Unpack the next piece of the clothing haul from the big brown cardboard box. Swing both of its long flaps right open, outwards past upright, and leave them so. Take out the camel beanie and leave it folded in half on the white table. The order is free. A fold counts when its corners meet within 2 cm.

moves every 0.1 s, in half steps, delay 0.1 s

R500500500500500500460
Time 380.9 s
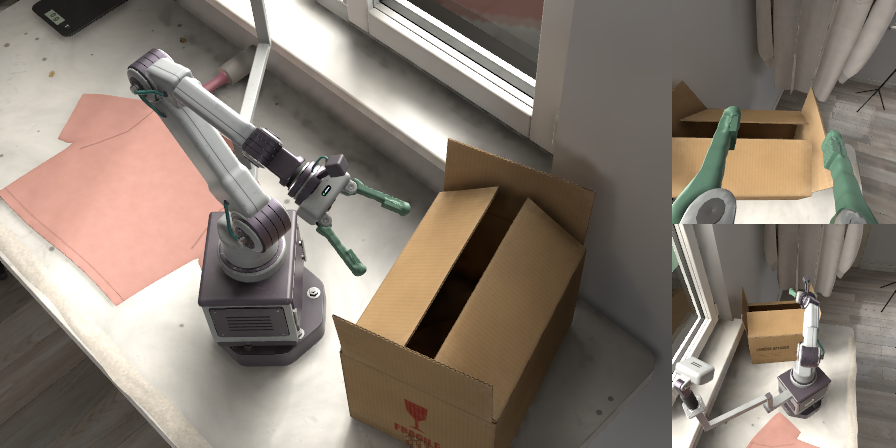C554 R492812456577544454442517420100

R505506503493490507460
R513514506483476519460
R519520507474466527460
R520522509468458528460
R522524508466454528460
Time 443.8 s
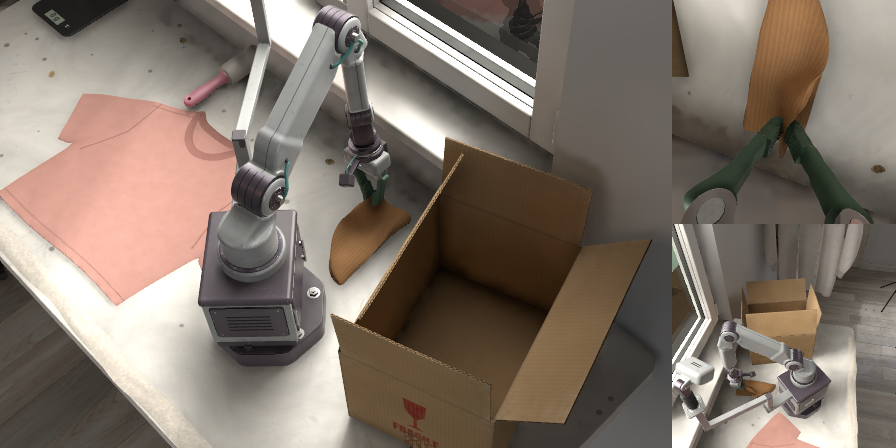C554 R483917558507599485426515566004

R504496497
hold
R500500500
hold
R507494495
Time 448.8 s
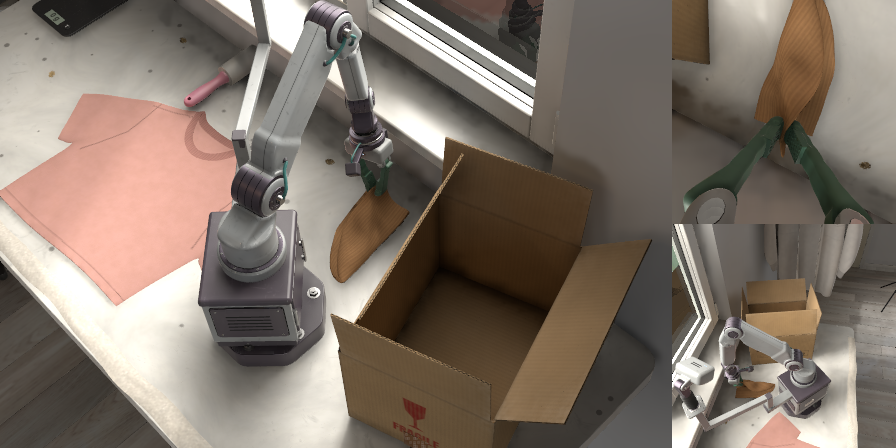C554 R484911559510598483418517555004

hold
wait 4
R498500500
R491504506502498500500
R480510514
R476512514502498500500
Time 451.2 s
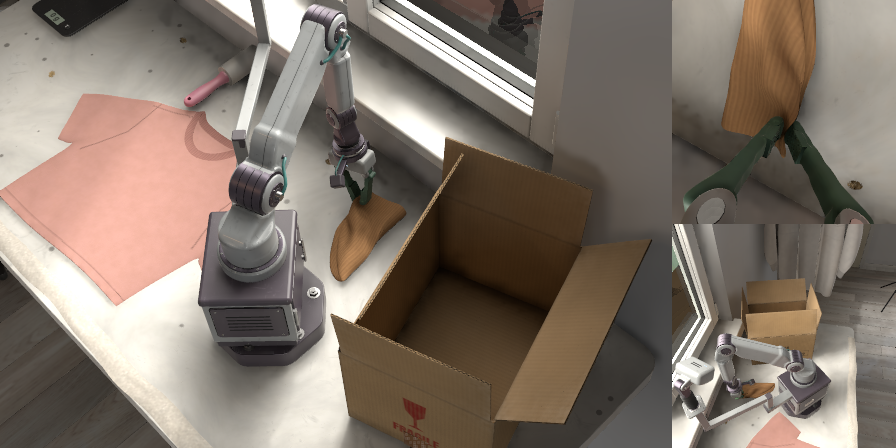C554 R475926565511598485416518552004

R500514500
hold
hold
R496500503502498502510
R495500505503500504524
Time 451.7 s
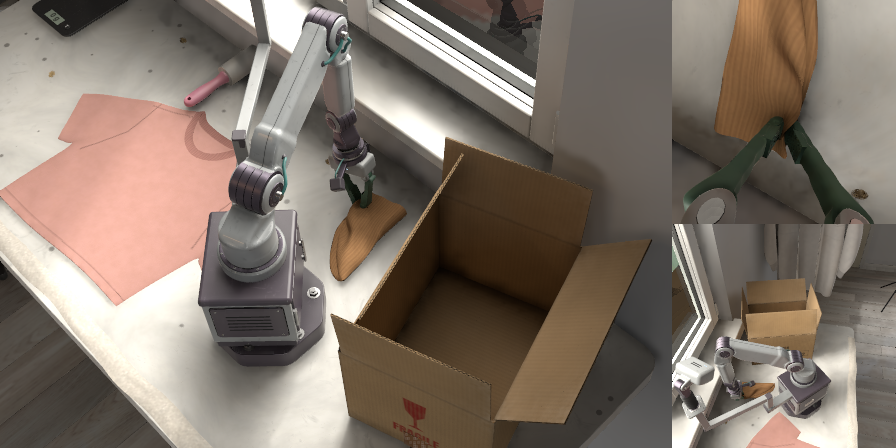C554 R475928565512598485416518552007

R495498505503500504500
R493496505503500504500
R492484503503502504500
R494470503503502504517
R496464499501502504500
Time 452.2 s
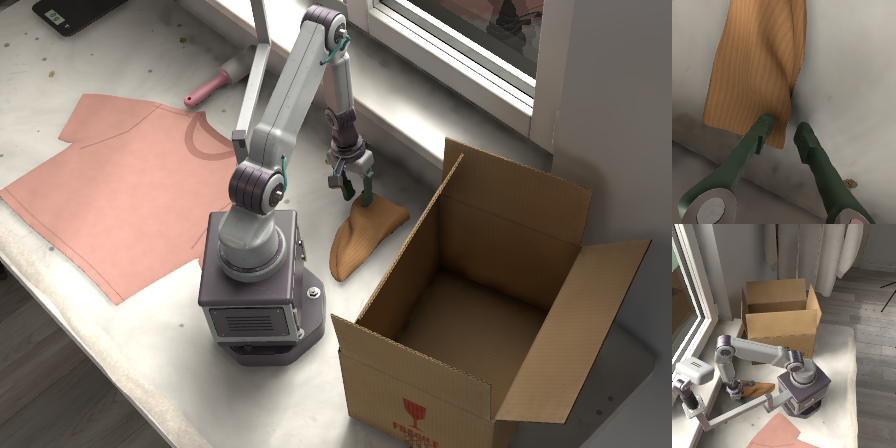C554 R473924566508599487416514553038

R497462496501504504500
R499452492498504502500
R498444488496504503500
R498446488496504503500
R496454489496504503500
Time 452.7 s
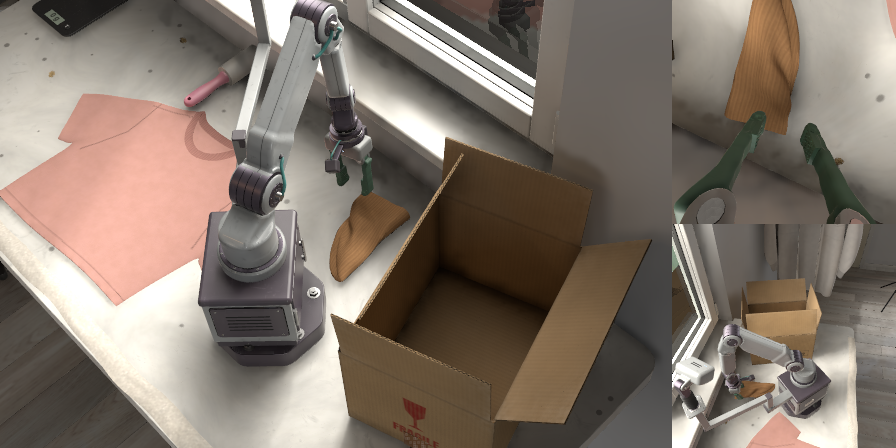C554 R472910564506599486418513556045

R497474492
hold
hold
hold
R508468499504512499475
R514434498509526496460
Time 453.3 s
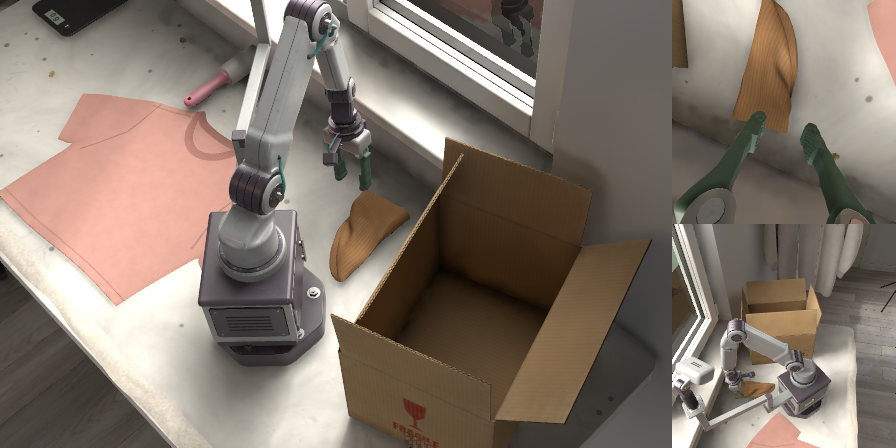C554 R472906563505599485419513558045

R517414495515536495460
R517408495515540495468
R511440496509526496500
hold
hold
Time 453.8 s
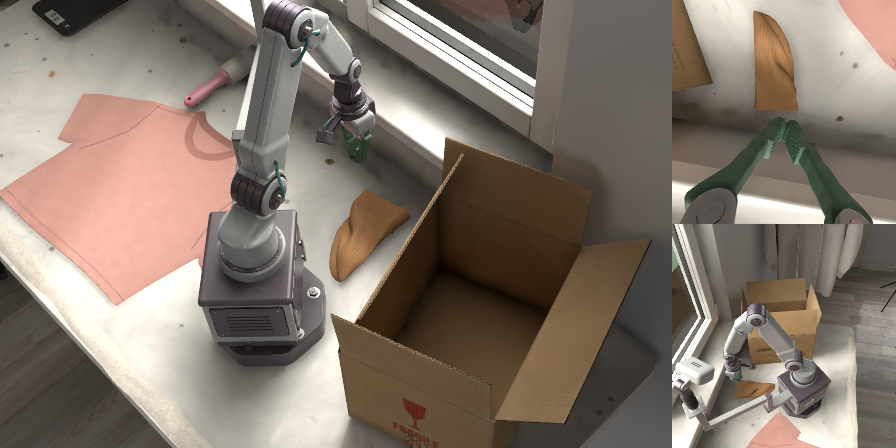C554 R476887562506600495438508578000

R500500500
R500494500500502500500
R506470499504512499500
R512442498510524498500
R517418495514534498500
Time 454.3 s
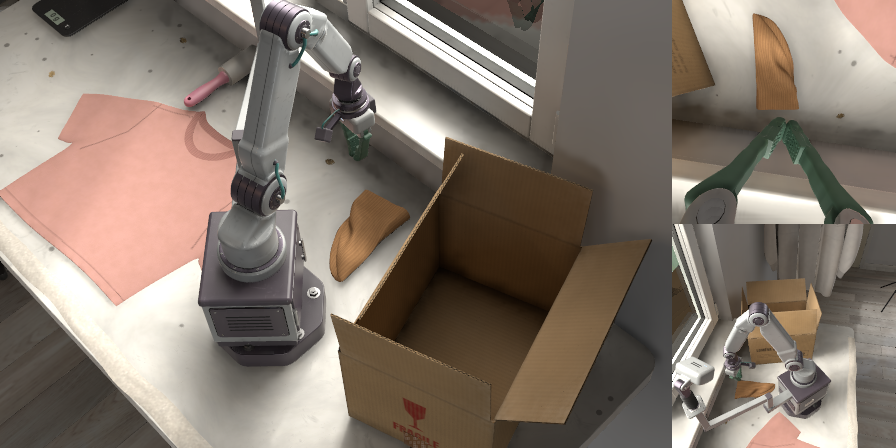C554 R477882562506600496444506582000

R521406492516538497500
R524402486517542495500
R526406475519544494500
R531414460521542490500
R537424445522542486500
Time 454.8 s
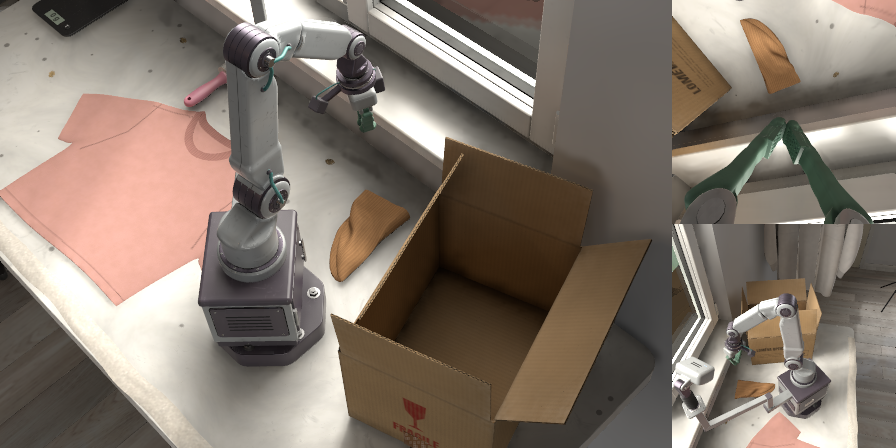C554 R484856557511599511479492597000

R540434430520540484500
R540444420517538481500
R542450417514536477500
R542452415512536476500
R543454413510538474500
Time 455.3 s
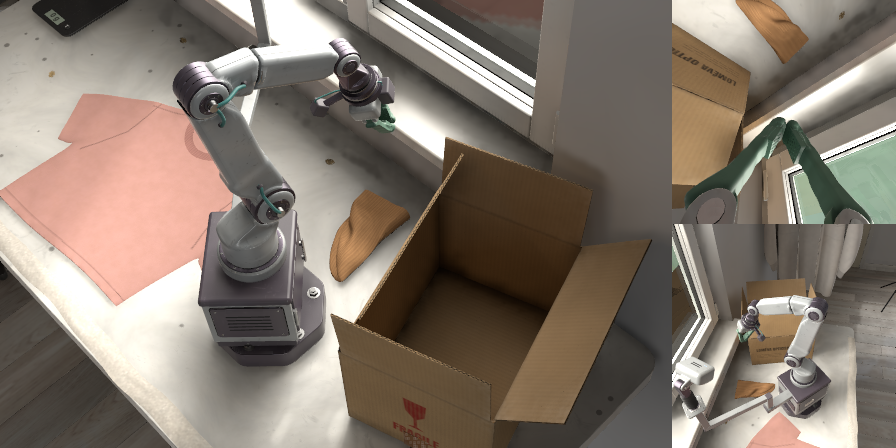C554 R495839536534592521511474596000

R550456414507536472500
R560462418505534473500
R574472424504530475500
R586486436500526478500
R594498446498522480500
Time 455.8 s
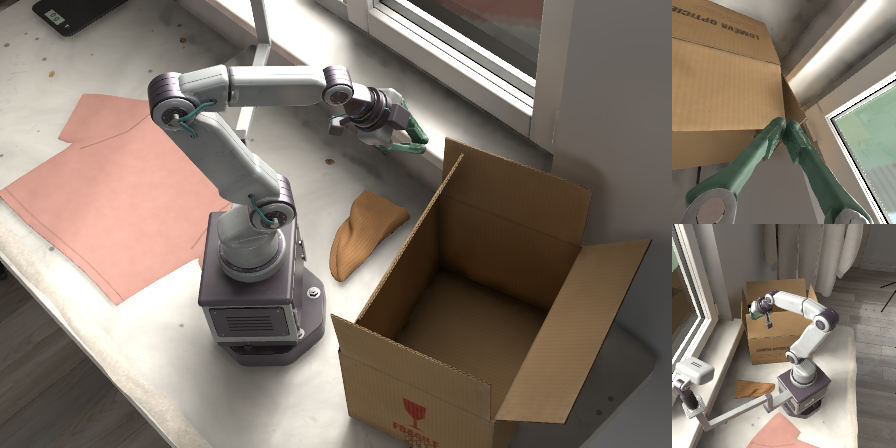C554 R511829514560579513532462587000

R590516455499516484500
R575534464500514488500
R540556483
R500570500500502502500
R470558516502500510500
